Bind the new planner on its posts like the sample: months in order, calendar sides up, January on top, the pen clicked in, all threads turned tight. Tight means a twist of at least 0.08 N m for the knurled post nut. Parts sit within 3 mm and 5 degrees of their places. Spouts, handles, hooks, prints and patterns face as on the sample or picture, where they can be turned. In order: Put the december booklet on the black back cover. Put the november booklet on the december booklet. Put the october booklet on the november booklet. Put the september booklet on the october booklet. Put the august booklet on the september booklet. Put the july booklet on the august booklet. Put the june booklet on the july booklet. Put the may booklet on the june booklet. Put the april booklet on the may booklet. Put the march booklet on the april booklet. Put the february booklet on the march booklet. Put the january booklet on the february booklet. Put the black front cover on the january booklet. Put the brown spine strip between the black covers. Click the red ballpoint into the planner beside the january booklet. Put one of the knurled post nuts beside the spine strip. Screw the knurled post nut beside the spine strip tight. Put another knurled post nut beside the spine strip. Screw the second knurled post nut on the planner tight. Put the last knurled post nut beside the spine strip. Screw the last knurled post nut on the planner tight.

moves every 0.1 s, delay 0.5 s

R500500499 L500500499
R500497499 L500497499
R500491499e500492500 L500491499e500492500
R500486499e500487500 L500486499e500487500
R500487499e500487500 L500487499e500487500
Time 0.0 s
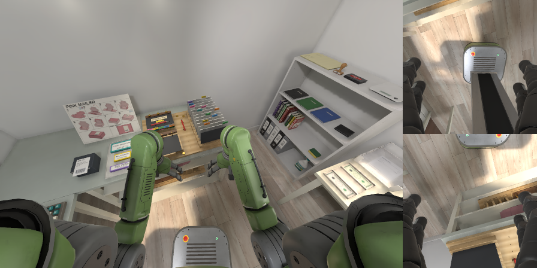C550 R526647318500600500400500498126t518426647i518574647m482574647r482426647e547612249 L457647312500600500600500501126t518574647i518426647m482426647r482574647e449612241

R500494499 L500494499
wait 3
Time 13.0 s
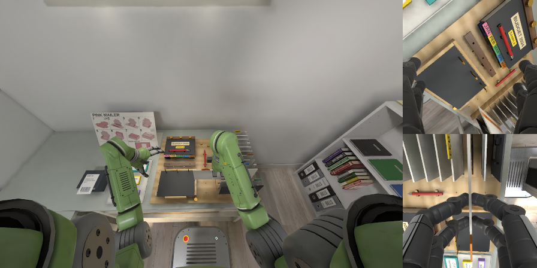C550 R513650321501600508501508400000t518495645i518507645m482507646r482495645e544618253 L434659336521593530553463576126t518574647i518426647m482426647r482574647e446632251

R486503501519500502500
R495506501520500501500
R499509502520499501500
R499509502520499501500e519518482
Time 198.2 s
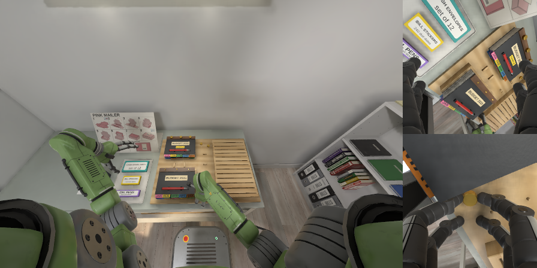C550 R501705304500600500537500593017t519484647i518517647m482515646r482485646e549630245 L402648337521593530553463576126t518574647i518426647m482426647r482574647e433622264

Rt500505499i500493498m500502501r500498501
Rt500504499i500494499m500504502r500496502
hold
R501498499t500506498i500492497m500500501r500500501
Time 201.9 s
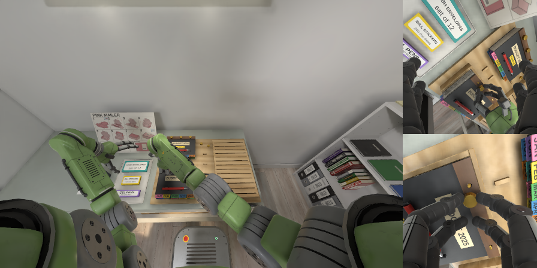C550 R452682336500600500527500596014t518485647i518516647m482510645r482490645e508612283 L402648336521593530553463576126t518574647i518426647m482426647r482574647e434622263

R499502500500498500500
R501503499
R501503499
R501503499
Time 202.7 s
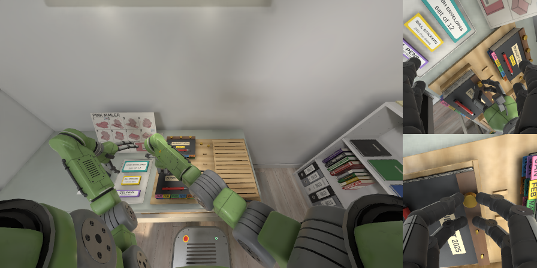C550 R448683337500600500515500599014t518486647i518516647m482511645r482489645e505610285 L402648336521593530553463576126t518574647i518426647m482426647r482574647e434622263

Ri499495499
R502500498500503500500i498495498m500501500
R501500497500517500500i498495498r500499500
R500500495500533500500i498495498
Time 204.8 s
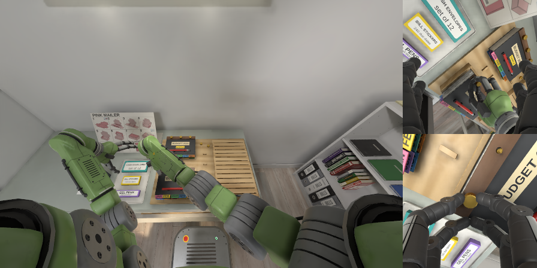C550 R441685336501600500544500410013t519486646i518515646m482507643r482493643e499613286 L402648336521593530553463576126t518574647i518426647m482426647r482574647e434622263

R505498505501558500500i498488495
R506498504500559500500i498489495
R507498503500559501500i498489496
R508499501501559501500i498490497m500497499r500503499
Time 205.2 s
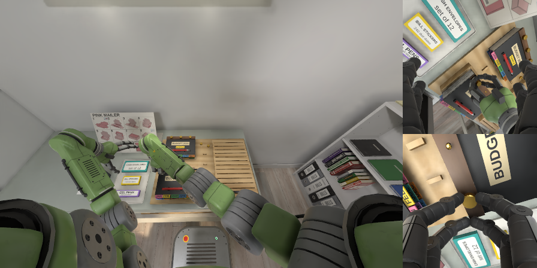C550 R441685340500600500451500413013t519486646i518515646m482506643r482493643e499612289 L402648336521593530553463576126t518574647i518426647m482426647r482574647e433622263

R508498500501559500500i498490497r500502499
R508498498500559500500t500509497i498491497m500498499
R508498497500558501500t500506498i498493497m500499499r500501499
R507499497501552501500t500502499i499497499r500501500
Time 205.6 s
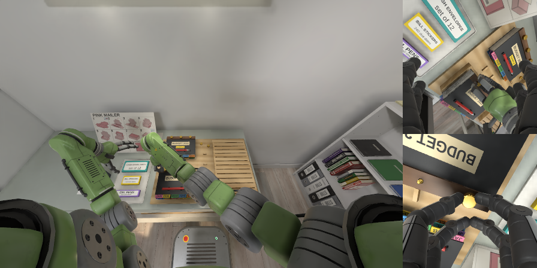C550 R444685341500600500402500480013t519485647i518514646m482506643r482493643e501614289 L402648337521593530553463576126t518574647i518426647m482426647r482574647e434622263

R505499497500540500500t500499500i500500499m500501500r500499500
R503498500500509500500t500498500i500501500m500501500
R501497503500477500500t500498500i500501500m500502500r500498500
R498497504501455500500t500497500i500502500m500503500r500497500
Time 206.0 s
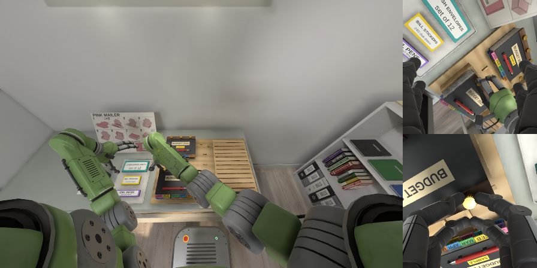C550 R446685341500600500414500551011t519487646i518514646m482506644r482493643e503617288 L402648337521593530553463576126t518574647i518426647m482426647r482574647e434622263

R496497504502445499500t500495500i500505500m500508501r500492501
R494498503502442499500t499494500i500506500m500510502r500490502
R493498501502441499500t499496500m500510502r500491502
R493498499502441500500i500502500m500507502r500493502
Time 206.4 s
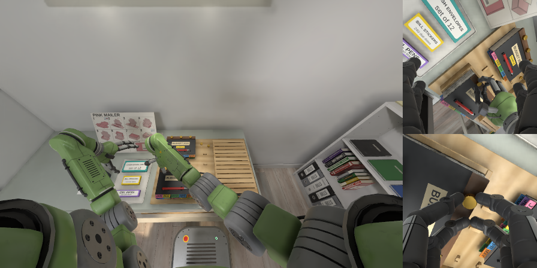C550 R448685340500600500450500587015t519485647i518516646m482507643r482492644e504619287 L402648337521593530553463576126t518574647i518426647m482426647r482574647e434621263

R493499497502441500500
R494499496501442500500m500503501
R495499495501442501500
R496498494501441501500
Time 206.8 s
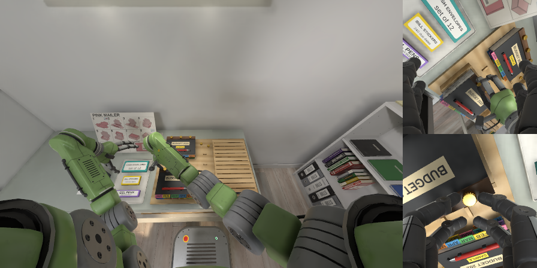C550 R445684342500600502402500521026t519479647i518521646m482515645r482484645e502615288 L402648336521593530553463576126t518574647i518426647m482426647r482574647e434622263

R497499492501440501500
R498499491501441502500
R500500491500442502500
R502499491500442501500
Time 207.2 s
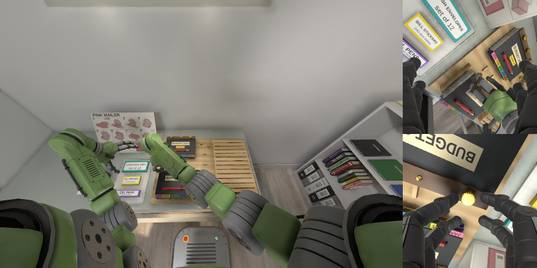C550 R442684341498600503414500449028t518478647i518522646m482520646r482479646e501615288 L402648336521593530553463576126t518574647i518426647m482426647r482574647e434622263

R504498491500441501500
R505499492500441502500
R506499493499441501500
R508499494499441500500
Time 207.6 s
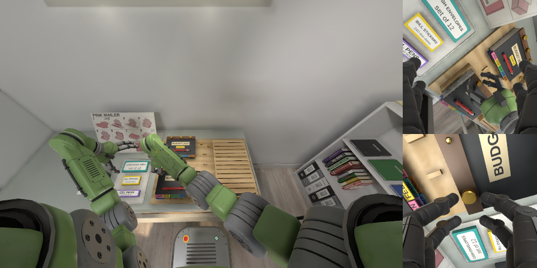C550 R440684338494600501493500400028t518478647i518522646m482521646r482479646e502615286 L402648336521593530553463576126t518574647i518426647m482426647r482574647e434622263

R508498496499441501500
R509499497498442500500
R510499499498441500500
R509498501499441500500
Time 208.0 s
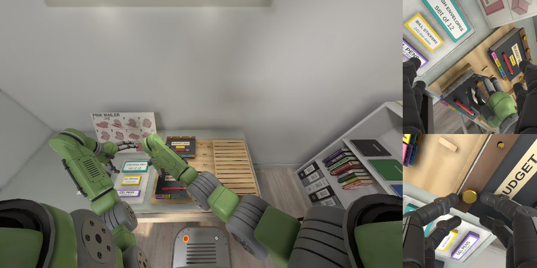C550 R441684335494600495563500422028t518478647i518522646m482521646r482479646e503615286 L402648336521593530553463576126t518574647i518426647m482426647r482574647e434622263

R509499502500441500500
R508499503501441500500
R507501504500442500500t500503500i500497500m500498500r500502500
R505501505500448500500t500505500i500495500m500496500r500504500
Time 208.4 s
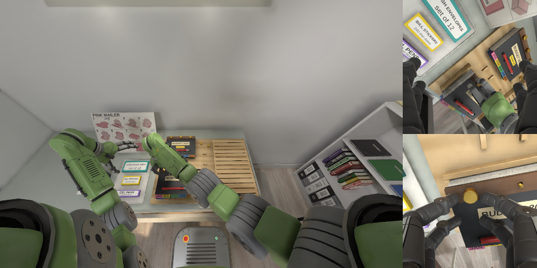C550 R445684333501599490600500506028t518478647i518522646m482521646r482479646e501610288 L402648336521593530553463576126t518574647i518426647m482426647r482574647e434622263

R503501505500457500500t500505500
R502501503500475500500t500505500i500495500m500496500r500504500
Rt500504500i500496500m500496500r500504500
Rt500503499i500496499m500497499r500503499
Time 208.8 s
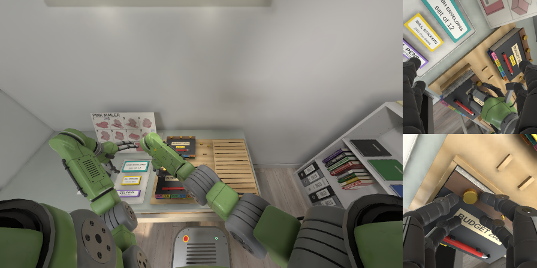C550 R448684335508599494561500579028t518478647i518522646m482521646r482479646e500607288 L402648336521593530553463576126t518574647i518426647m482426647r482574647e434622263

Rt500506497i500492496m500493497r500507497
R501499498501503500500t500509495i500487494m500489495r500511495
R501499496501517500500t500509496
R500498494500534500500i500487496m500493498r500507498
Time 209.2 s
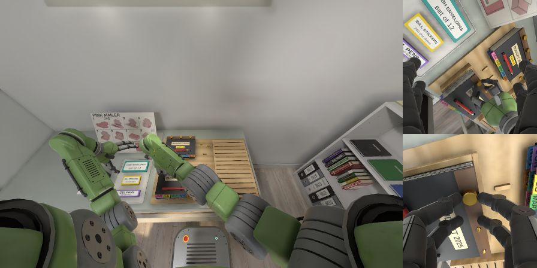C550 R449684337511599498515500599018t518483647i518517647m482517646r482483646e499606288 L402648336521593530553463576126t518574647i518426647m482426647r482574647e434622263

R498498493500548501500
R496498492500556501500
R495499493500560500500i500487495e501503503
R494498494500561500500e502503502
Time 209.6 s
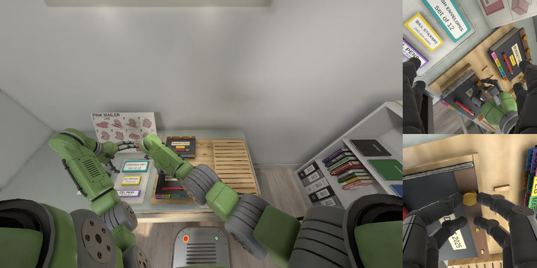C550 R449685337511599498519500598015t518485646i518516646m482509643r482492643e499606288 L402648336521593530553463576126t518574647i518426647m482426647r482574647e434621263

R493499496500561501500
R492499498500561501500
R492498500500561501500
R493498501500561500500
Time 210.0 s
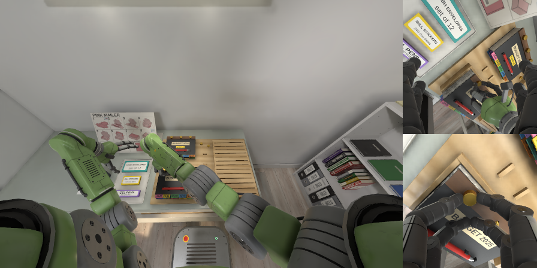C550 R447684334507599492578500562015t518485646i518516646m482507643r482494643e500608288 L402648336521593530553463576126t518574647i518426647m482426647r482574647e434622263

R494498503500561500500
R494499504500561501500
R496499506500560501500
R498498507500560500500
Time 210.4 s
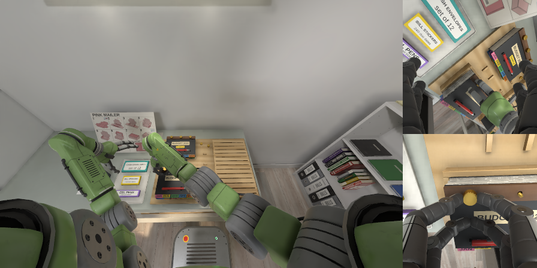C550 R444684334498599489598500479015t518485646i518516646m482507643r482494643e502612288 L402647336521593530553463576126t518574647i518426647m482426647r482574647e434621263

R500498507500561500500
R501499507500561500500
R503498506500561500500
R505498506500561500500
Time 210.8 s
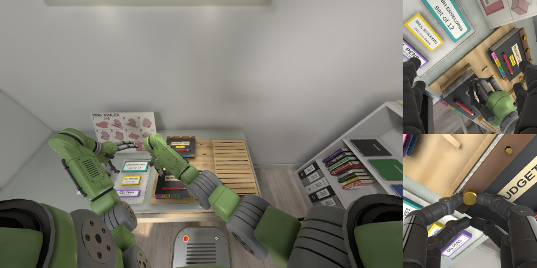C550 R441684335491599494555500417015t518485646i518516646m482507643r482494643e503615286 L402647336521593530553463576126t518574647i518426647m482426647r482574647e434621263

R507498505501561500500
R508498504501560500500
R509498502500561500500
R509498500500561500500
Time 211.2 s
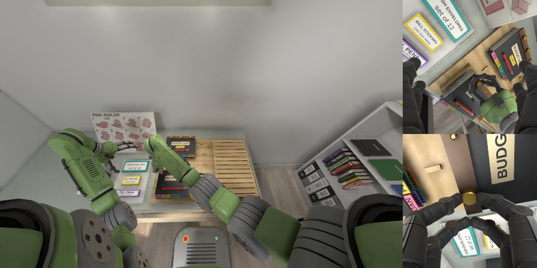C550 R440684339489599503471500404015t518484646i518515646m482507643r482494643e504618285 L402647336521593530553463576126t518574647i518426647m482426647r482574647e434621263

R509499498500561500500
R509498497500560500500
R508498494500561501500
R507498493500558501500t500507498i500491497m500498499r500502499
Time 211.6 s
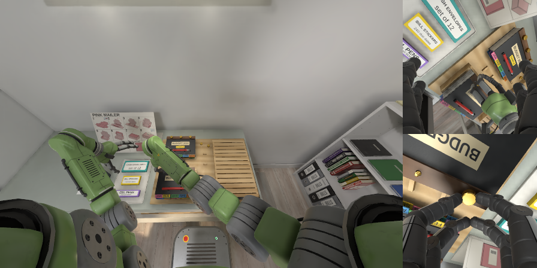C550 R443684342497599511404500471015t518484646i518515646m482507643r482494643e503619284 L402647336521593530553463576126t518574647i518426647m482426647r482574647e434621263

R505498494500542500500t500503499i500497499m500499500r500501500
R503498496500524500500t500499500i500501500m500501500r500499500
R502499497500515500500t500499500
R502499497500513500500t500498500i500501500m500502500r500498500
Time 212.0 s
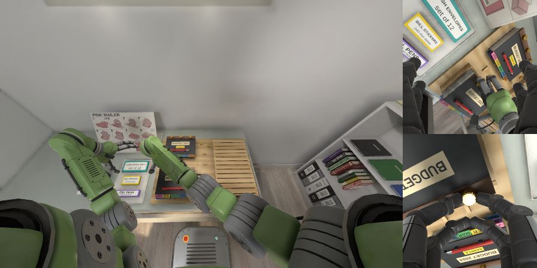C550 R447684342506599509417500555015t518484646i518515646m482507643r482494643e502618285 L402647336521593530553463576126t518574647i518426647m482426647r482574647e434621263

R502499497500512500500t500498500i500502500m500503500r500497500
R502499498500511500500t500496499i500504499m500504500r500496500e499503502
R502499499500501500500t500498499
R501498501500482500500t500499500i500502500m500506501r500494501
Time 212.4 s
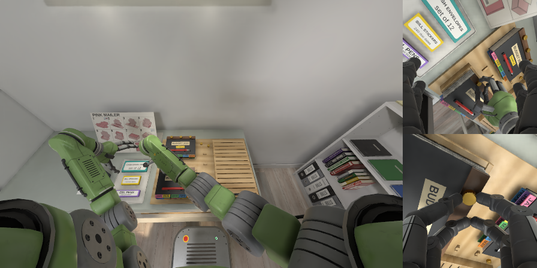C550 R448684340510599505455500589017t518483646i518516647m482507643r482493643e501617286 L402647336521593530553463576126t518574647i518426647m482426647r482574647e434621263

R498496503500462500500m500507502r500492502
R497498504500449500500t500499501i500501501m500508503r500492503
R495498505500442500500r500493502
R494498504500440500500m500504501
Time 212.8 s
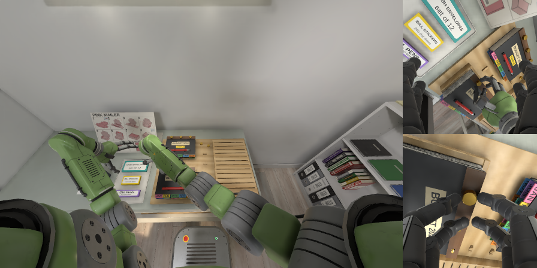C550 R449683339511599503472500596023t518480646i518519646m482511643r482490643e501617286 L402646336521593530553463576126t518574647i518426647m482426647r482574647e434621263

R493499502500439500500m500502501r500497501
R493499500500440500500
R493499498500440500500
R493499496501439500500
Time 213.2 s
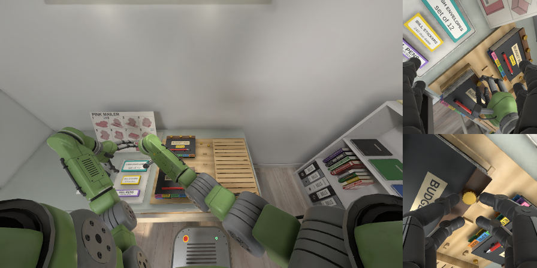C550 R447682341507599508424500565026t518479647i518521647m482518646r482482645e502617285 L402646336521593530553463576126t518574647i518426647m482426647r482574647e434621263

R494500494501439500500
R495499493500439500500
R497499492500439500500
R499499491500439500500
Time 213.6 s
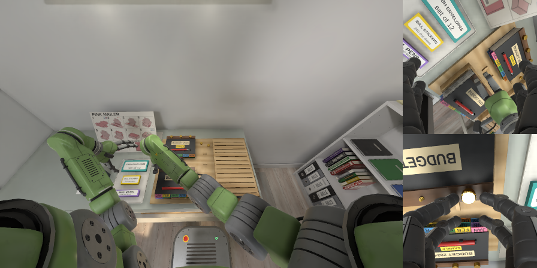C550 R444682342500599511400500495027t518479647i518521647m482521647r482479646e503618285 L402646336521593530553463576126t518574647i518426647m482426647r482574647e434621263

R500500491500439500500
R501499491500439500500
R504499491500439500500
R505498491500440500500
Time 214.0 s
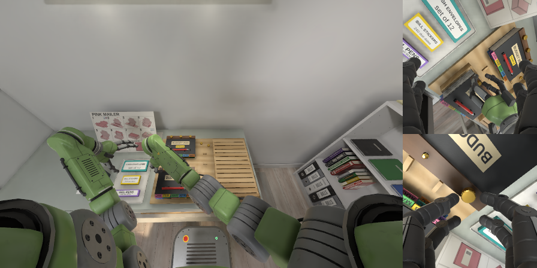C550 R440682340491599506450500413027t518479647i518521647m482521647r482478647e504618285 L402646336521593530553463576126t518574647i518426647m482426647r482574647e434621263

R507499492500440500500
R508499494501439500500
R509499496501439500500
R509499497500439500500
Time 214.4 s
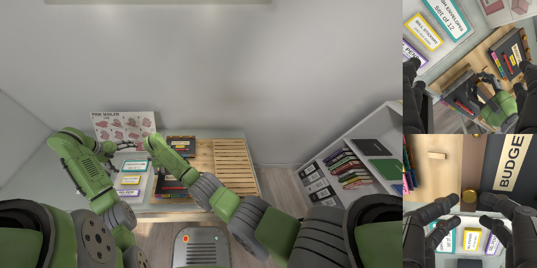C550 R440682336490599496535500406027t518479647i518521647m482521647r482478647e504615286 L402646336521593530553463576126t518574647i518426647m482426647r482574647e434621263

R510499499500439500500
R509499501500439500500
R509500503500440500500
R507499505500440500500
